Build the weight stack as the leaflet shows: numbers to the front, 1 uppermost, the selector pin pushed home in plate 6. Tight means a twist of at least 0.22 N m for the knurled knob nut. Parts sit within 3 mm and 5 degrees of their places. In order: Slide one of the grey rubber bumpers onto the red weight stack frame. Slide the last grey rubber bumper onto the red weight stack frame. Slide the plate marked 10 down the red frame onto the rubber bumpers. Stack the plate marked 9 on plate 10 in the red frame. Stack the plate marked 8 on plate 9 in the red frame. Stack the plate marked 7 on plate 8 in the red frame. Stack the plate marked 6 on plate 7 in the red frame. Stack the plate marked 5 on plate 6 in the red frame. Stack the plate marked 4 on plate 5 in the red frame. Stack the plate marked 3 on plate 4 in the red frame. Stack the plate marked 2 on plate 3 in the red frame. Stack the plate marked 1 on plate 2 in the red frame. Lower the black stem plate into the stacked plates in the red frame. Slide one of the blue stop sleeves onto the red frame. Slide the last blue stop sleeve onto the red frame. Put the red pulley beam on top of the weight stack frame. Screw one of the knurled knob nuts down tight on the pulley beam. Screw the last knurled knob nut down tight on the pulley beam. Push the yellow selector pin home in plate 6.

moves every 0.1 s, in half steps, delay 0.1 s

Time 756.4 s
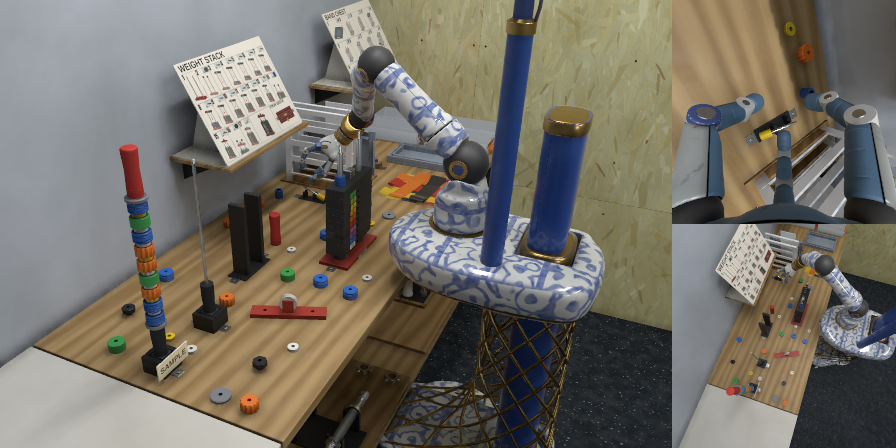C527 R482706728438578512478469592050t500467647i529516647m472516647e527602660

hold
R500500498
R504508498498502500500e507498507
R508518497496502498500e522494521
R511524495494502497500e538490534
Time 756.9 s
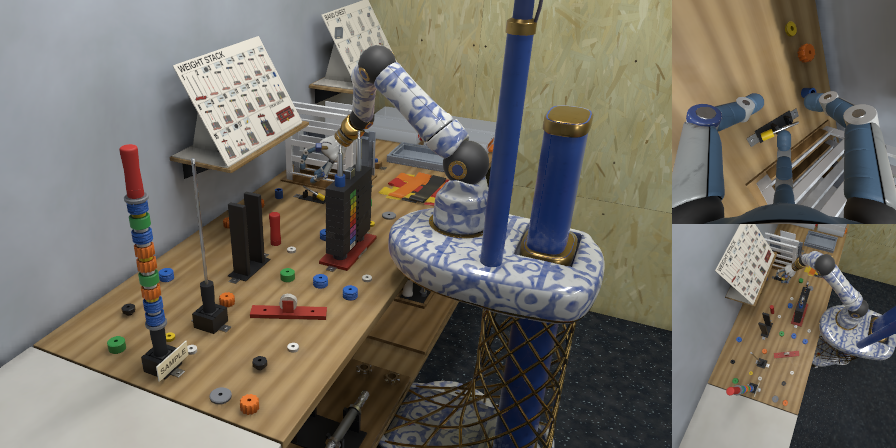C527 R482707727439578511479470593050t500467647i529516647m472516647e527602661

R509522493494502497500e552486542
R505510494496500498500e561482545
R500496500500498500500e566482542
R493482505504498502500e565482533
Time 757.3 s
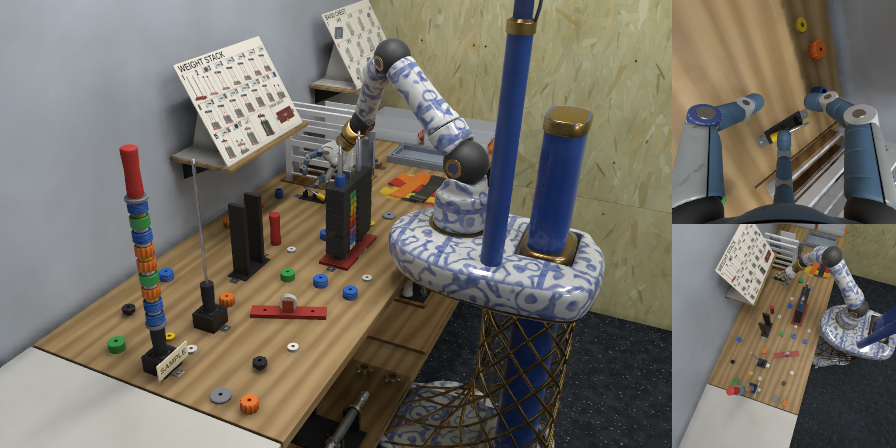C527 R484711726440579509479473594050t500467647i529516647m472516647e537600669

R491474507506498503500e556486522
R493474509506498503500e543488513
R497484506504500502500e523494507
Re510496503
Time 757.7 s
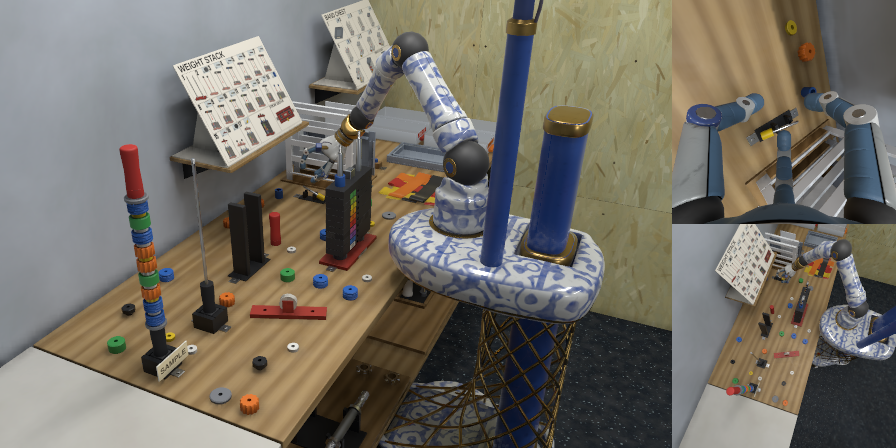C527 R482706728438578512478469593050t500467647i529516647m472516647e549596674

hold
R500500500
hold
R496500504
R488504519
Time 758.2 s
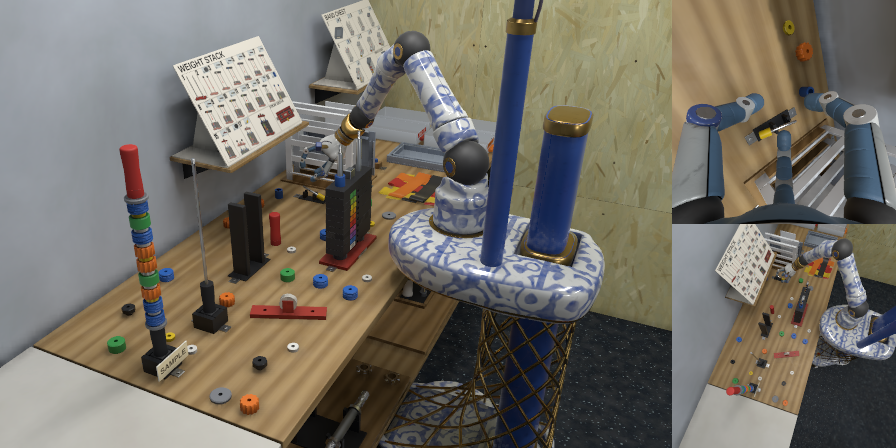C527 R482706728438578512479469592050t500467647i529516647m472516647e550596674

R476512538
R457522558
R440530568
R430542569
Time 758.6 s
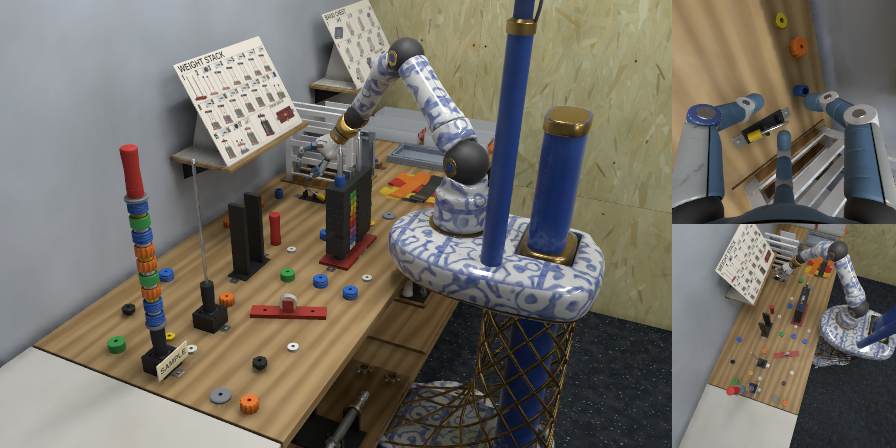C527 R477709735438578512478469593050t500467647i529516647m472516647e546602678

R426552564
R432556549
R444552532
R462540518
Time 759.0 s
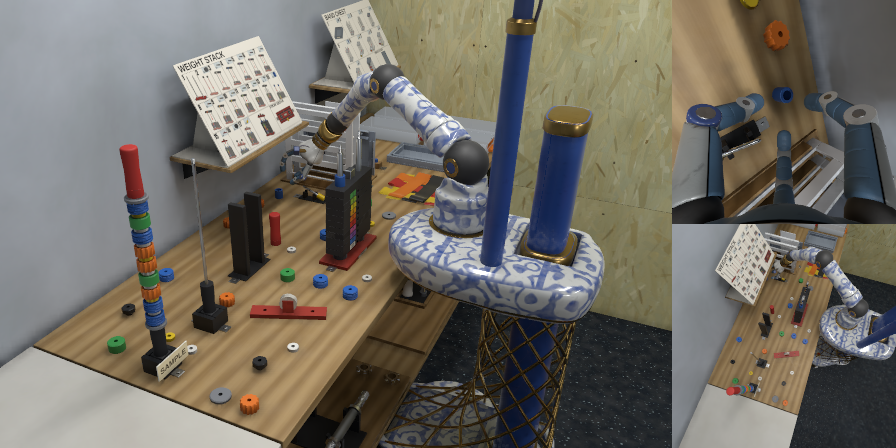C527 R462719748438578511478469593050t500467647i529516647m472516647e535622684

R477526509
R490512503
hold
R500500500
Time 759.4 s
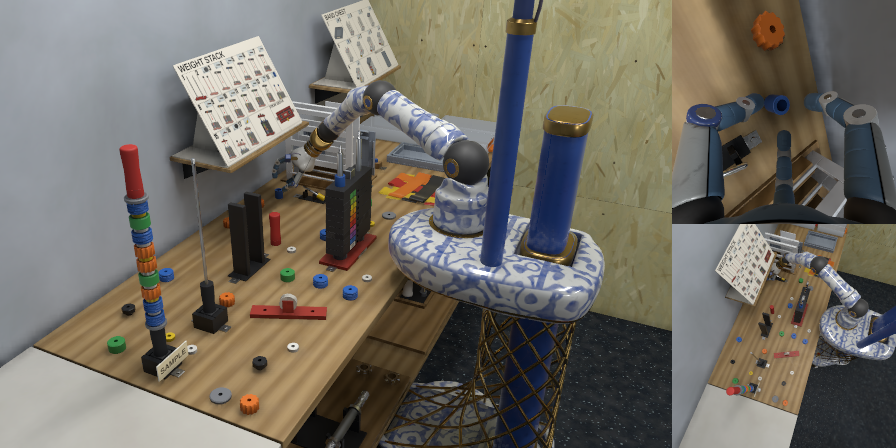C527 R457725751438578512478469592050t500467647i529516647m472516647e532631685

hold
R498502502
R496506502
R492512503
